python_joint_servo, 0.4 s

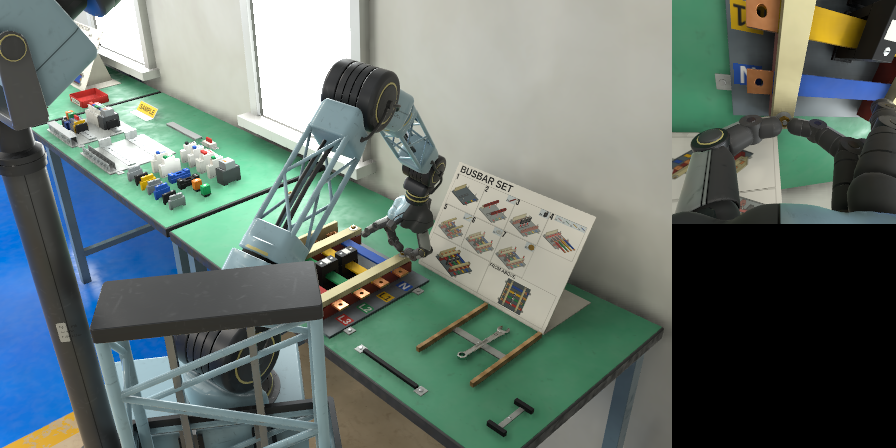R joints 47 46 10 90 7 43 -83, 673 -435 72, 16 14 -98, 77 60 21, 6, tips 0 -15 157, 30 115 165, 0 14 161, -30 115 165. Torso joints 480. Base. Camera -882 -93 1066, 86 -9 -49, -13 -99 -4
arm.servo_j([0.815, 0.798, 0.176, 1.574, 0.127, 0.744, -1.454])
arm.gripper.move(0.006)
arm.move_thumb(0.000, -0.015, 0.157)
arm.move_index(0.030, 0.115, 0.165)
arm.move_middle(0.000, 0.014, 0.161)
arm.move_ring(-0.030, 0.115, 0.165)
torso.move(0.480)
base.move(0.000, 0.000, 0.000)

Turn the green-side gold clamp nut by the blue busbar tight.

arm.servo_j([0.620, 0.737, -0.055, 1.686, 0.291, 0.566, -0.800])
arm.gripper.move(0.000)
arm.move_thumb(0.000, -0.011, 0.155)
arm.move_index(0.030, 0.102, 0.173)
arm.move_middle(0.000, 0.004, 0.155)
arm.move_ring(-0.030, 0.103, 0.173)
